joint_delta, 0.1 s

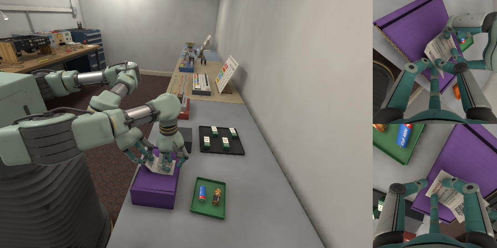R joints 102 1 -104 54 -107 99 24, 626 1 98, 10 0 -99, -99 6 -10, 34, tips 0 -26 146, 22 11 145, -22 11 145. L joints 101 16 -97 113 -151 104 64, 538 4 113, 59 -3 -81, 81 -4 59, 0, tips 0 8 146, 6 -4 146, -6 -4 146. Torso joints 250. Base. Camera 664 -475 576, 1 85 -53, 100 4 7

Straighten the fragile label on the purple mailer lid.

R493500498501497494504504t500500500i501504502m499504502 L500500501499501499499501t500504499i488507492m512508491 B500500500
